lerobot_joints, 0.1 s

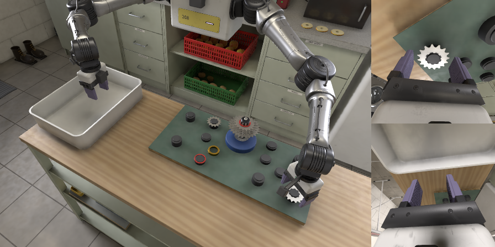R joints 84 29 -84 83 84 -93 -41, 602 -151 191, 0 0 -100, -100 -6 0, 55. L joints 62 57 -65 50 78 -81 -47, 557 616 59, 0 0 -100, -60 -80 0, 80. Torso joints 331. Base. Camera 1103 520 813, -60 -35 -72, -50 87 0
{"right_j1.pos": 84.1, "right_j2.pos": 29.3, "right_j3.pos": -83.9, "right_j4.pos": 82.5, "right_j5.pos": 84.3, "right_j6.pos": -92.5, "right_j7.pos": -40.7, "right_grip.pos": 59, "left_j1.pos": 61.5, "left_j2.pos": 57.0, "left_j3.pos": -64.6, "left_j4.pos": 49.9, "left_j5.pos": 78.0, "left_j6.pos": -81.1, "left_j7.pos": -46.6, "left_grip.pos": 85, "t1.pos": 331.3, "forward.pos": 0.0, "left.pos": 0.0, "turn_left.pos": 0.0}

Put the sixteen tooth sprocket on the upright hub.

{"right_j1.pos": 84.1, "right_j2.pos": 29.3, "right_j3.pos": -83.9, "right_j4.pos": 82.5, "right_j5.pos": 84.3, "right_j6.pos": -92.5, "right_j7.pos": -40.7, "right_grip.pos": 59, "left_j1.pos": 60.8, "left_j2.pos": 56.5, "left_j3.pos": -64.5, "left_j4.pos": 49.1, "left_j5.pos": 77.9, "left_j6.pos": -80.2, "left_j7.pos": -46.9, "left_grip.pos": 85, "t1.pos": 331.4, "forward.pos": 0.1, "left.pos": 0.0, "turn_left.pos": 0.0}
